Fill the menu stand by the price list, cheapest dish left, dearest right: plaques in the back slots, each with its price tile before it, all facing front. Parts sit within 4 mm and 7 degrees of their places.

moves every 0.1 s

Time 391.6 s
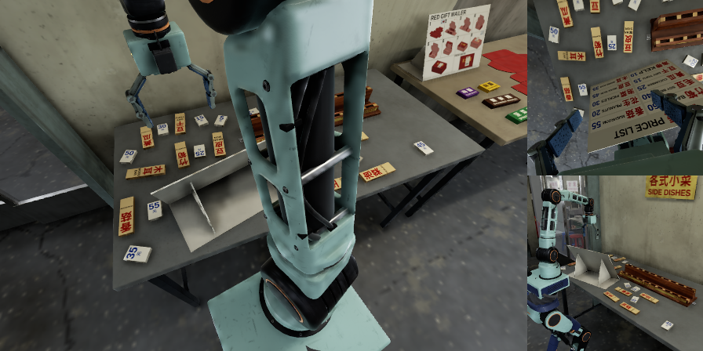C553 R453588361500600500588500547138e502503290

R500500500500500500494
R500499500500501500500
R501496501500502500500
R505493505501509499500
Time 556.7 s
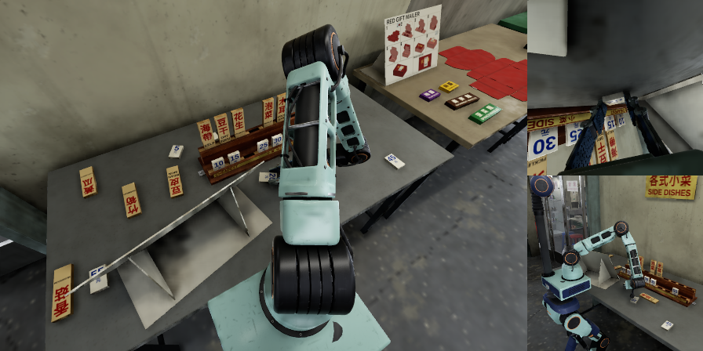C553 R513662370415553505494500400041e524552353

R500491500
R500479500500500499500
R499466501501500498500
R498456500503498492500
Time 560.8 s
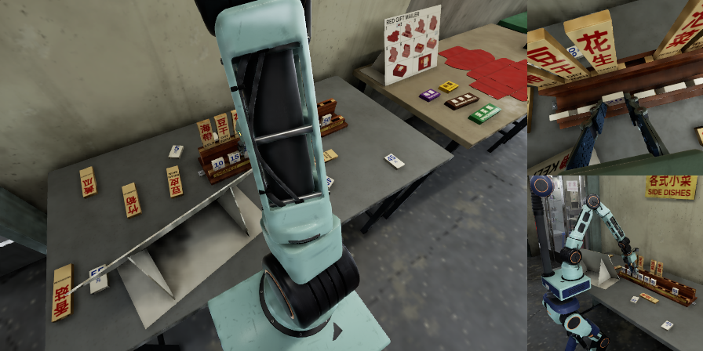C553 R489646390483592536587497549041e497512312

R503504497507500507500e528497505
R503506497506500505500
R503507497505500504500
R503507498503500502500
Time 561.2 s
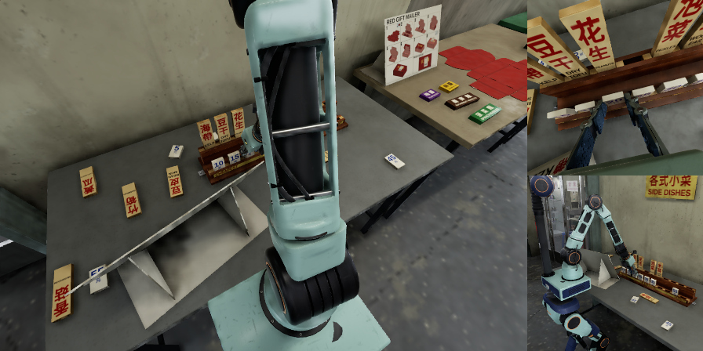C553 R491649388475586546588500548040e504511313

R502505499
R501503500
R501502500
hold
hold
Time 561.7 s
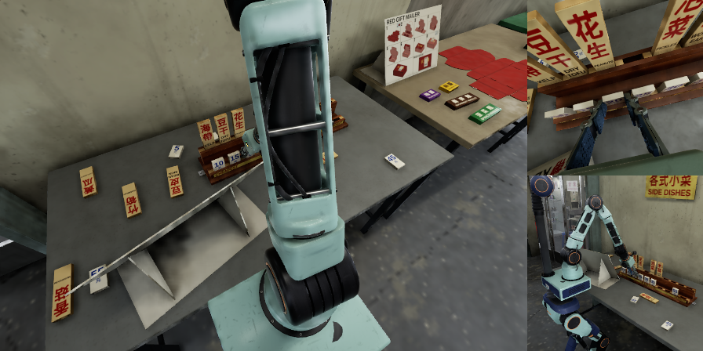C553 R491650388475585546587500549040e503512315

R501501500501500499510
R501501500501500499506
hold
hold
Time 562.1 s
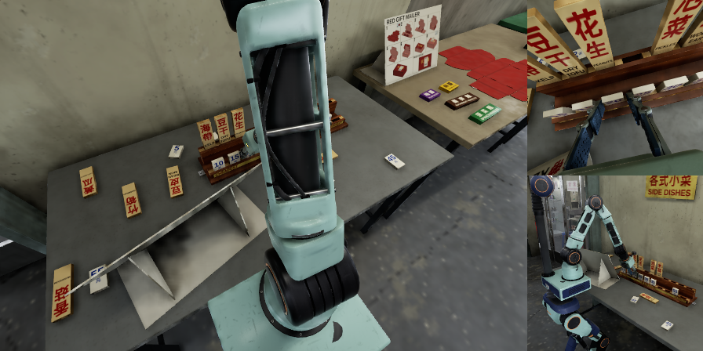C553 R491650388475585547587499549051e502512315

R500499499
R501497497
R503493494
R506488490
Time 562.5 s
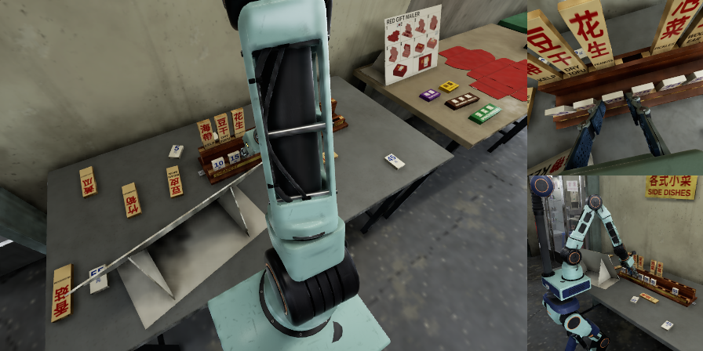C553 R492648387476585547587499549047e503511313

R506484487
R502479488500496501500
R495476491500491501500
R484473493500484500500
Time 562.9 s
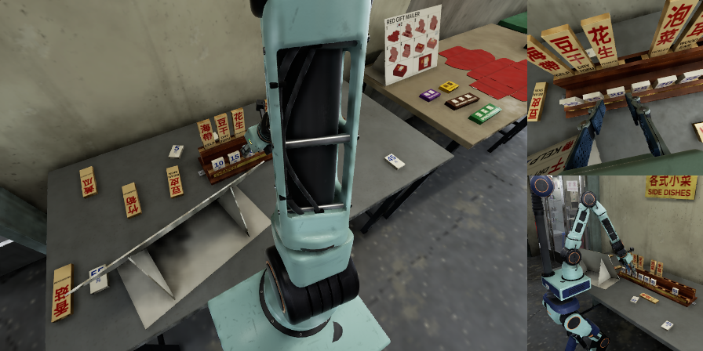C553 R493641383473585546585499552047e509506303

R474472494500477500512
R465471492499471499500
R460473490498467496500
R453474488496463493500
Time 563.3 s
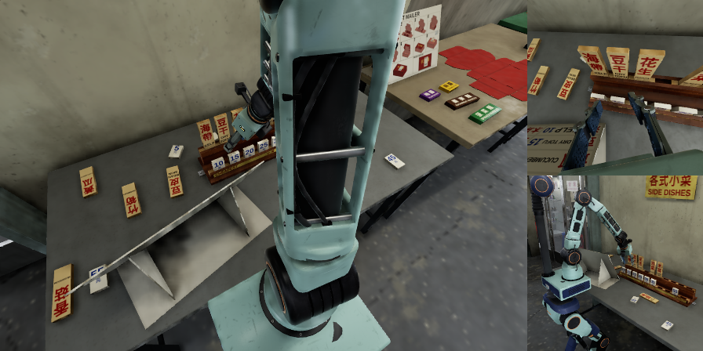C553 R478627379458586530556498583059e510504297

R450477487496461490500
R449481487497459487500
R448486487498460486500
R448490488500461485500
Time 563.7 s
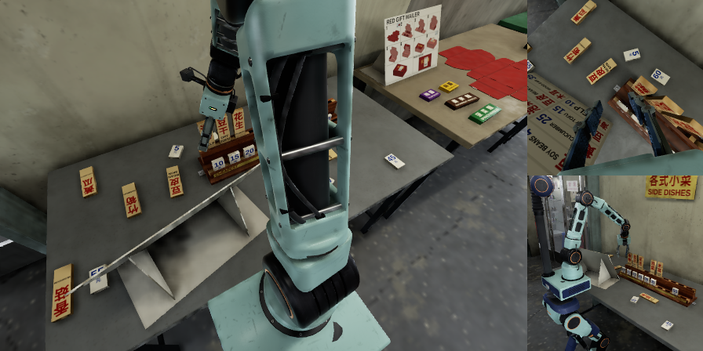C553 R456618374466594502499498600059e502506301

R447493489503461485500
R446496489506462485500
R447499491508464485500
R446502492511465486500e458517500
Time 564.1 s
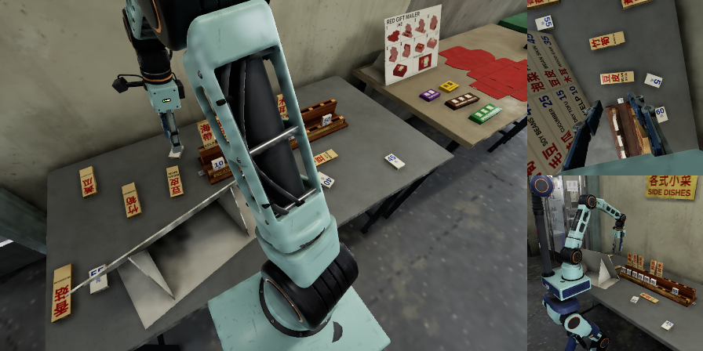C553 R433616370491599496444499583059e486513306

R444504493513465487500
R442507494516465488500
R439510495518464489500
R438513496520465492500
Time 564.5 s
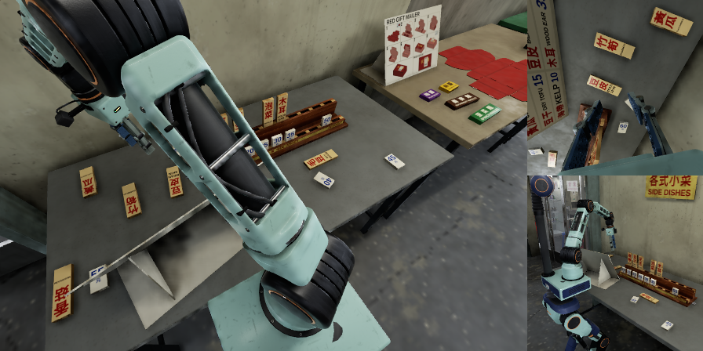C553 R408619368508598517409500542059e468522303

R437516497521466495500
R438518498521468498500
R438521499522469500500
R439524500521471502500e472520475
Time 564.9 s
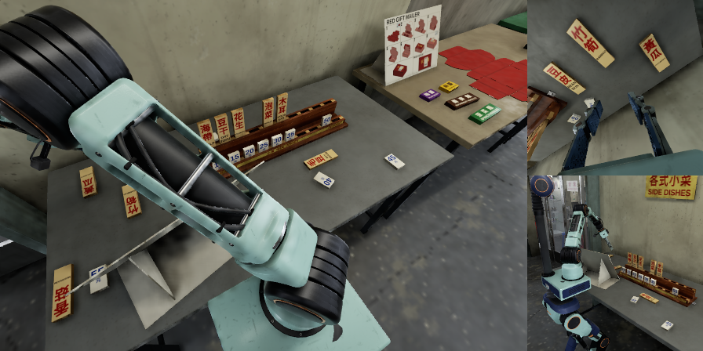C553 R381627367498587548400500495059e454530295

R441527500520473504500
R444531502518476506500
R448536502516479507500
R455542502513483507500
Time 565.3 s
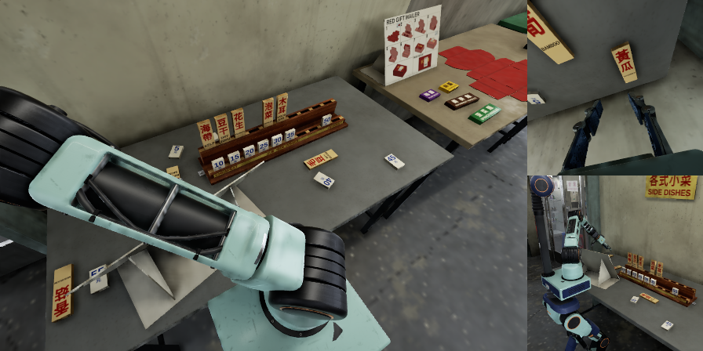C553 R357640368473571565408502460059e441544286

R465542502509489506500
R480535503504495504500
R492525503
R498514503
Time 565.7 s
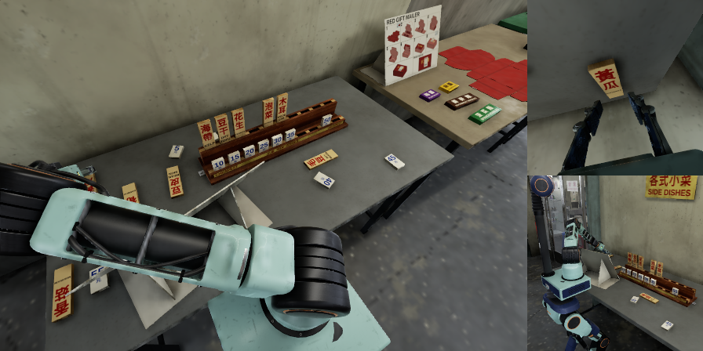C553 R346655368463565567413501451059e433560281

R500507502501500501500
R501503501
hold
hold
